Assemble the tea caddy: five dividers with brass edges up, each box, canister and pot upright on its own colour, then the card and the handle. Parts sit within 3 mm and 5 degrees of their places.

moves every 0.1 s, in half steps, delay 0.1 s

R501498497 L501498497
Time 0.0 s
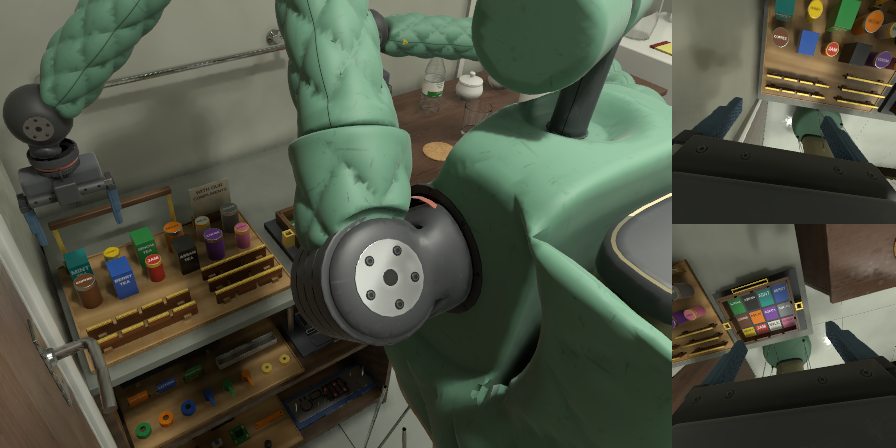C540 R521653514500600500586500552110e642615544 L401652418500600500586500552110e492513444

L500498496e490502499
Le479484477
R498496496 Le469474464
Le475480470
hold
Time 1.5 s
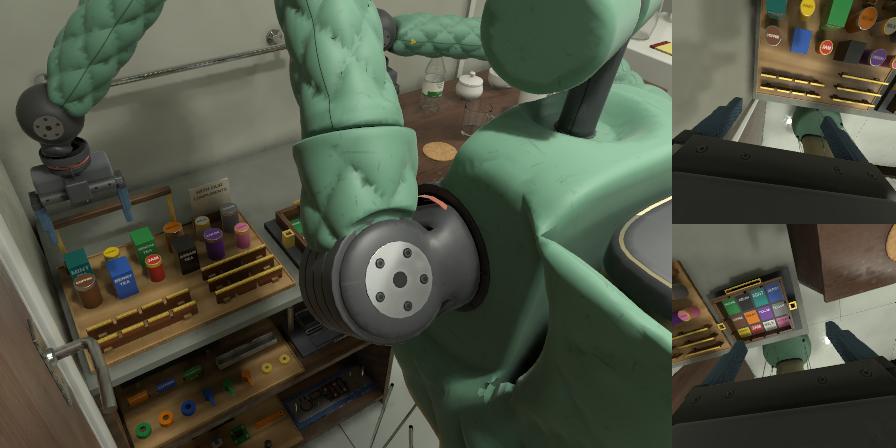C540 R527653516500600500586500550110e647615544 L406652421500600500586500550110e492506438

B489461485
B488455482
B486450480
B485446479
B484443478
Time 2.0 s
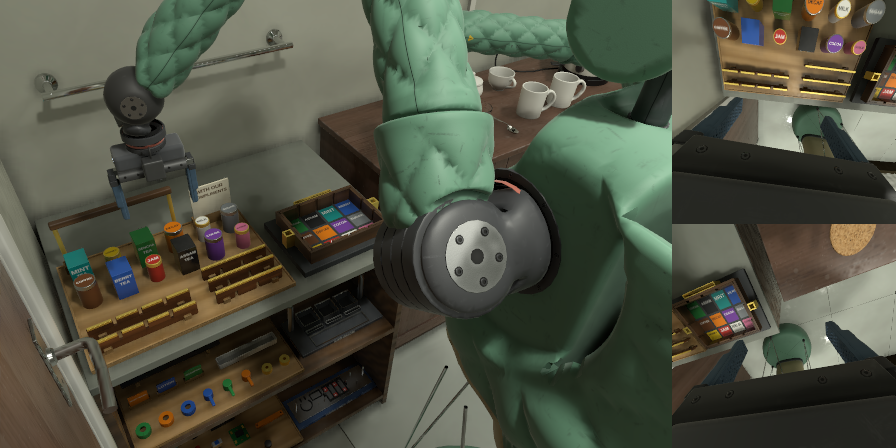C540 R564653526500600500590500544110e687615546 L437652439500600500590500544110e525506451

B483440476
B482439475
B483440476
B483439476
B484443478
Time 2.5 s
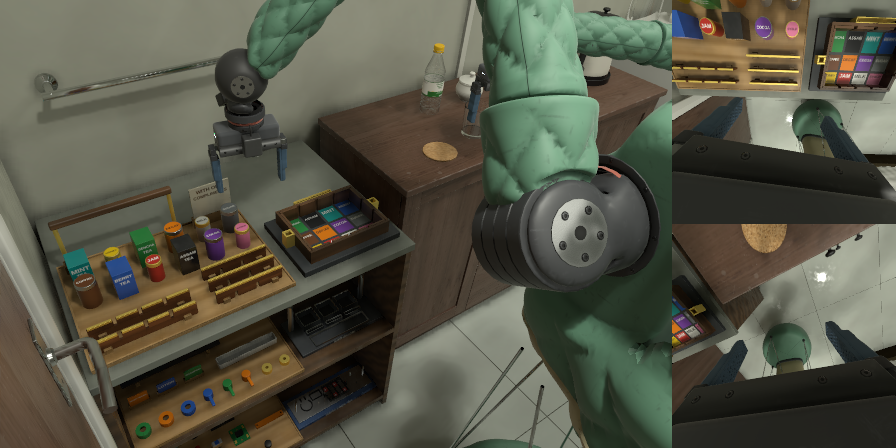C540 R605653534500600500593500537110e725615544 L472652457500600500593500537110e556506461

B484445478
B485449480
B487454482
B489460484
B491466487
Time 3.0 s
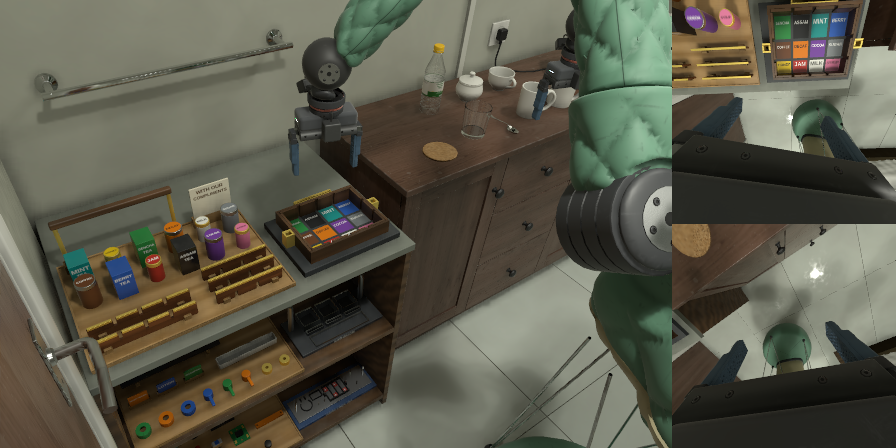C540 R644653538500600500595500531110e765615540 L505652472500600500595500531110e590507469

B493473490
B495481492
B497489495
hold
hold
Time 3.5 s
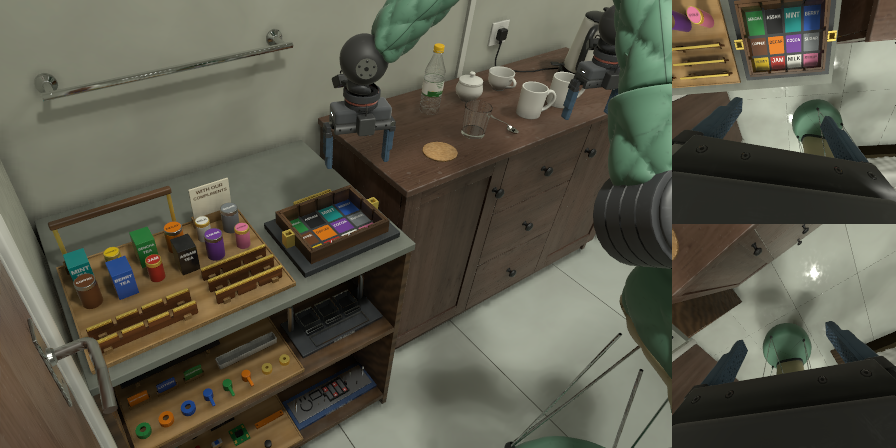C540 R660653539500600500596500528110e783615537 L519652477500600500596500528110e606507473

hold
hold
hold
hold
hold
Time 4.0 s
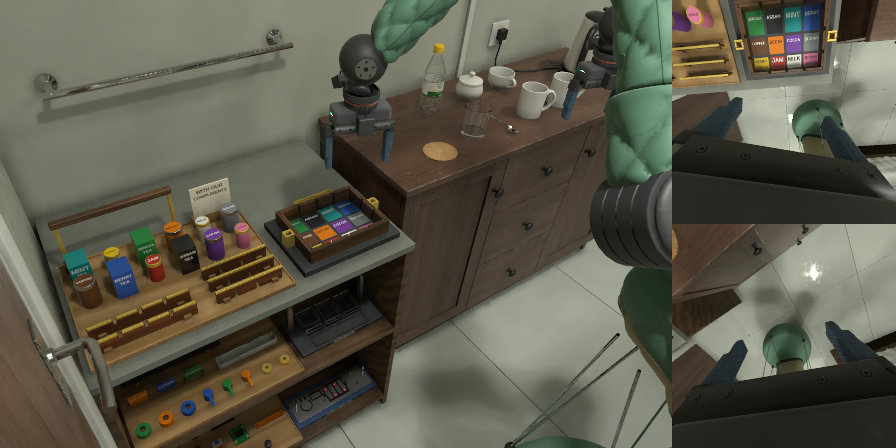C540 R660653539500600500596500528110e784615537 L519652477500600500596500528110e608507472

hold
hold
L488498491500504500500
L475498484500508500500
L451498472500516500500
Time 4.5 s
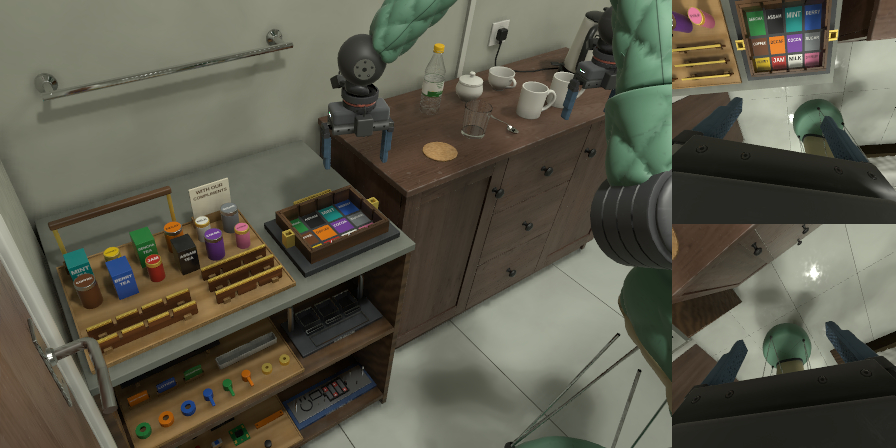C540 R659653539500600500596500528110e784615537 L518652476500600500597500526110e607506472

L426500460500524500460e414502488
L410500451500530500460e396500477
L401498447500532500460
L398498446500534500460
L400498445500534500460e396510468
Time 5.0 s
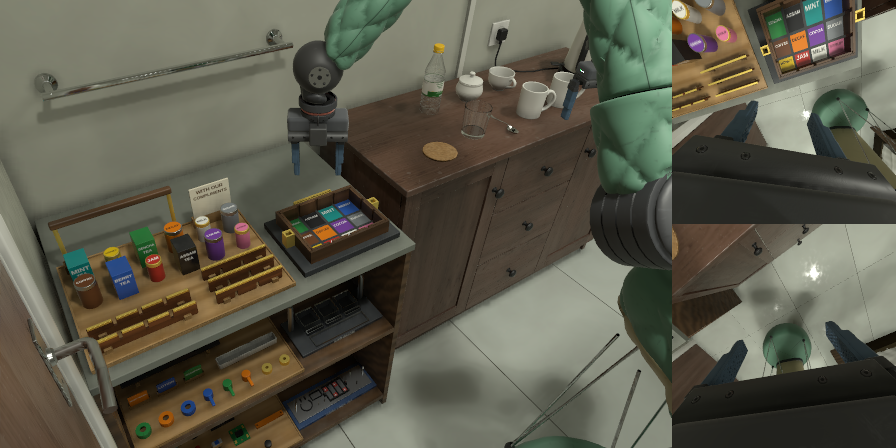C540 R659653539500600500596500528110e784615537 L497652466500600500600500502070e585504466

L400498445500534500460
L400498445501534502460
L403498448501534502500
L400496445501534502475e407520459
L401496447500534500500e411522457
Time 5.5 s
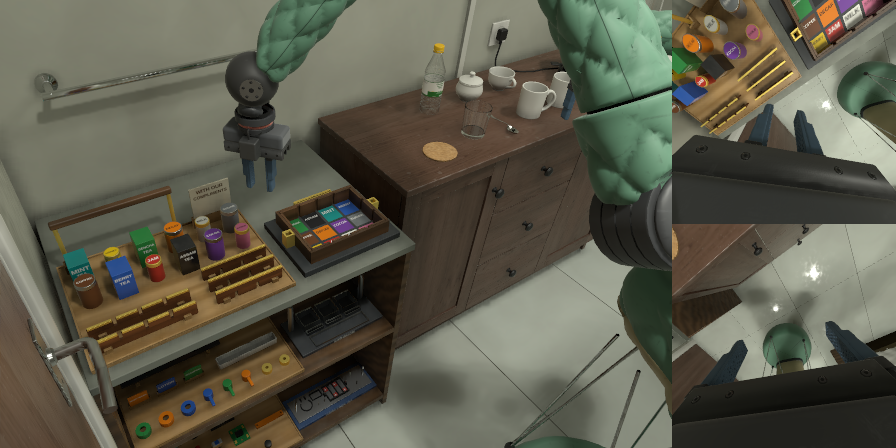C540 R659653539500600500596500528110e784616537 L470652453501600500596500471024e559505454

L401496447500534500500e415526457
L402498446501534502500e418532458
L403498448499532503500e422534456
L403498448499532503500
L403498448500534500500
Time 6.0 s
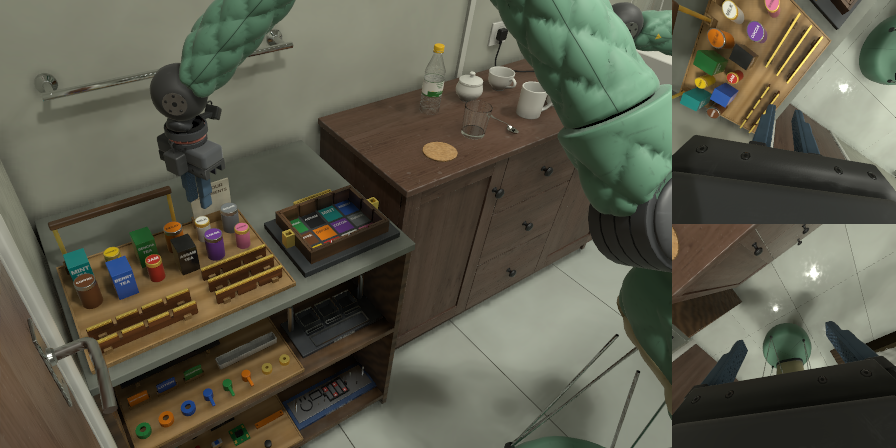C540 R659653539500600500596500528110e784616537 L443652440501600500583499444024e537509439

L403506448500534500500
L403516448501534502500e418554453
L409532449501532502500e418562453
L419546455501528502500e422570460
L441570466499520503500e428578475
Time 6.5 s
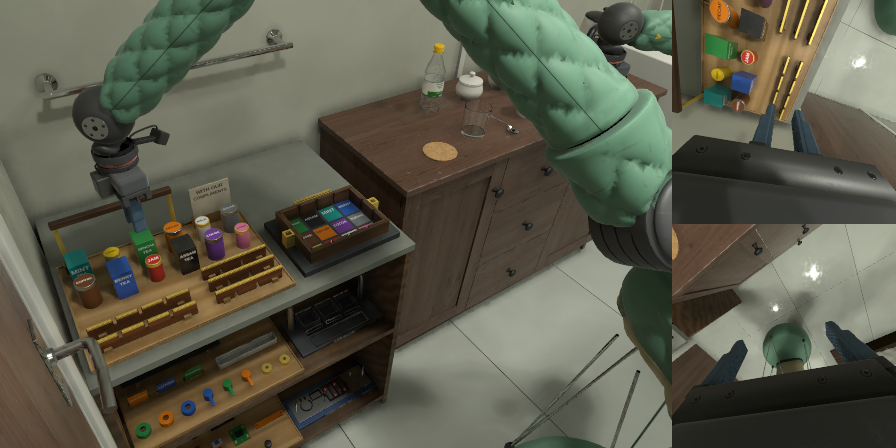C540 R659653539500600500596500528110e784615537 L418658427501600500562499422024e517520424

R504498500 L466588480499512503500
L489602492501506502500
L499604498
L502606499
L504604498e458582507
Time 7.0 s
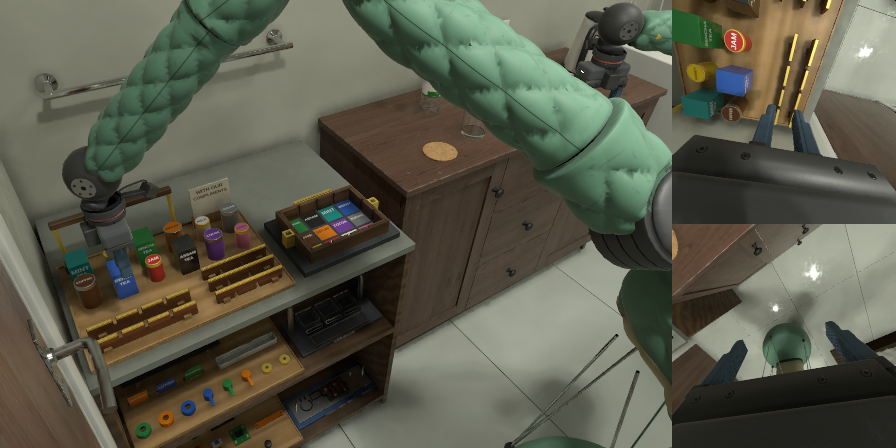C540 R659653539500600500596500528110e784616536 L410686424500600500556500417024e500541420

L505592497e461578503
L504572498e470566507
L502548499e482550512
L504526500e487538509
L504510500e491526509
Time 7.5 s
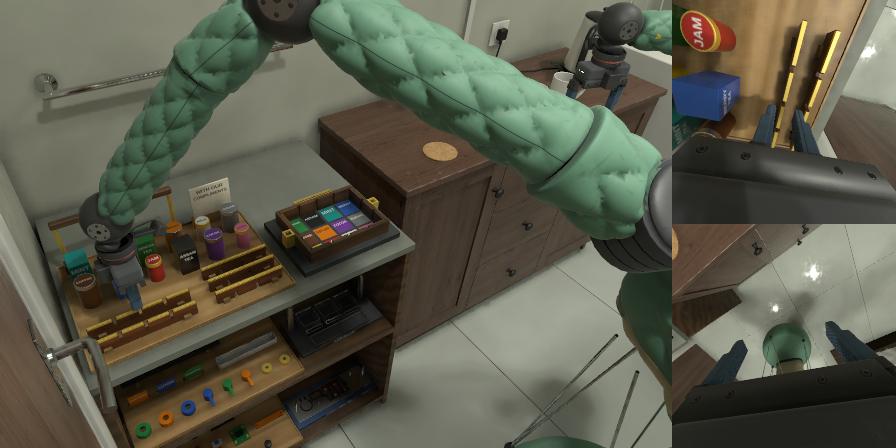C540 R659653539500600500596500528110e784615536 L411704423500600500556500417024e494552420

Le494520510
hold
hold
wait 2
L504494498
L504490500
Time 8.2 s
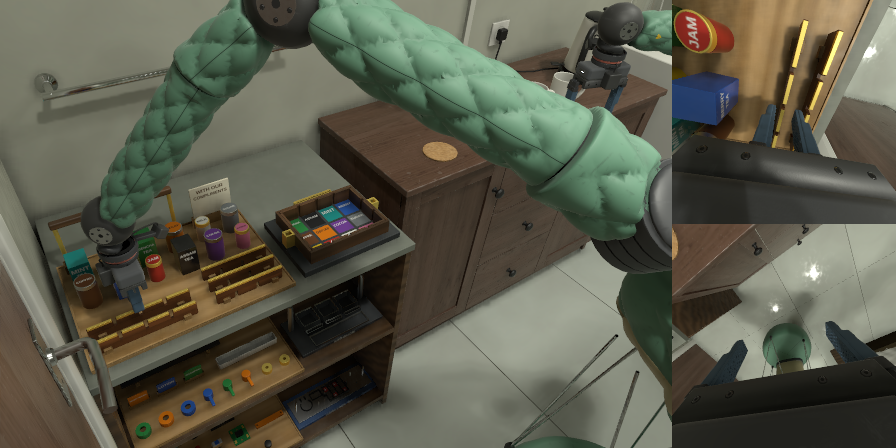C540 R659653539500600500596500528110e784616536 L411705424500600500556500417024e494554419

hold
hold
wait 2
L504496498
hold
hold
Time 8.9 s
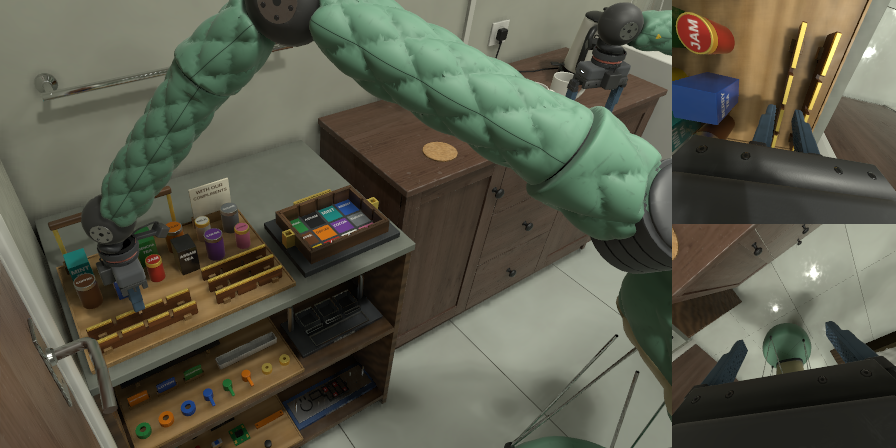C540 R659653539500600500596500528110e784616536 L411704424500600500556500417024e494553420

hold
L503508501
L504520503
L503534501
L502538499
L502530499
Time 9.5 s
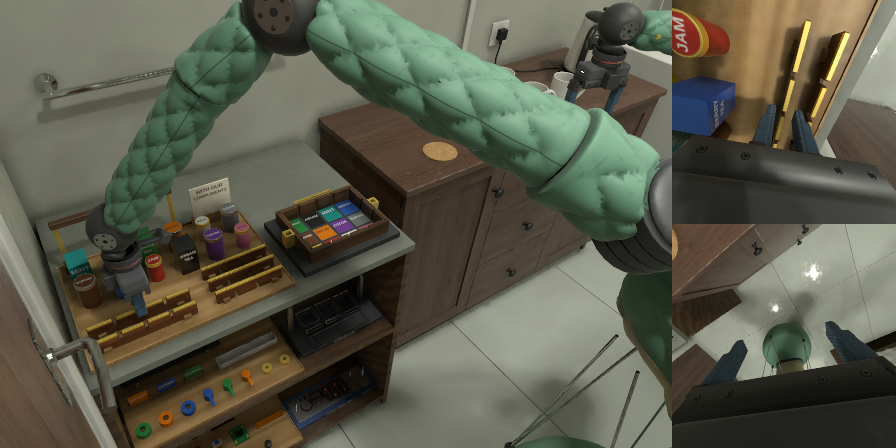C540 R659653539500600500596500528110e784616536 L411710424500600500556500417024e493556420

L504520498
hold
L504498498
hold
L502496499498500501476
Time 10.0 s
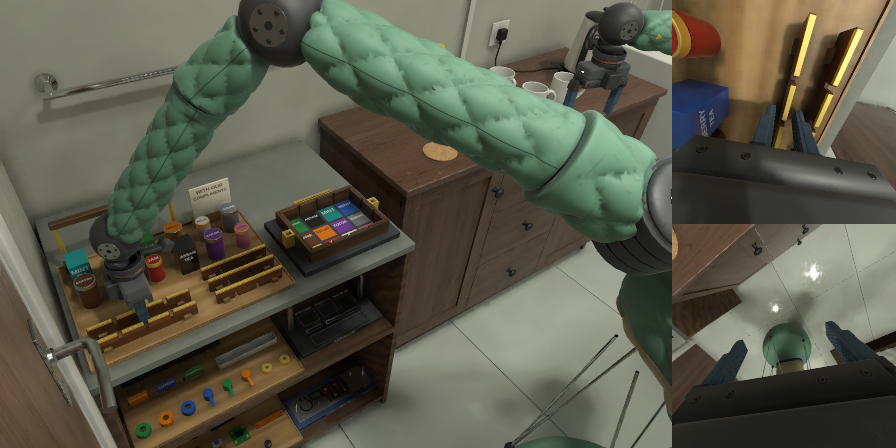C540 R659653539500600500596500528110e784616536 L412714424500600500556500417024e491560420

hold
L502496499500500500500
hold
hold
hold
hold
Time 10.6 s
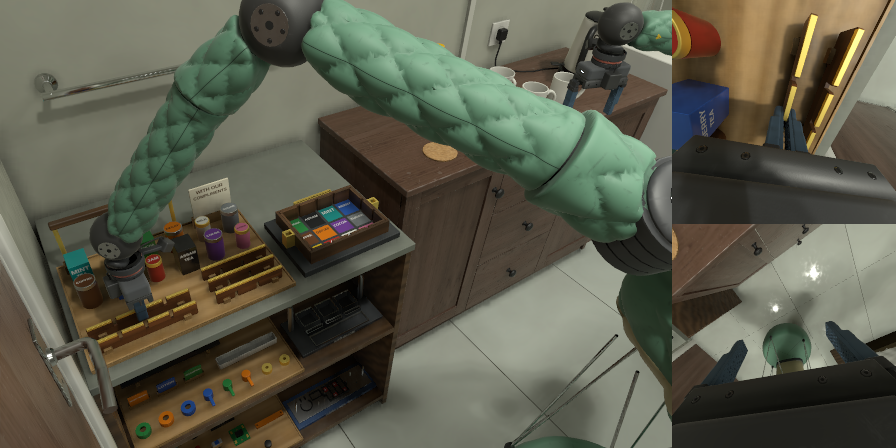C540 R659653539500600500596500528110e784616536 L411714424500600500556500417004e491560421

L502482499
L503466501
L514440509e516468512
L528424521
L551426543
L571444559
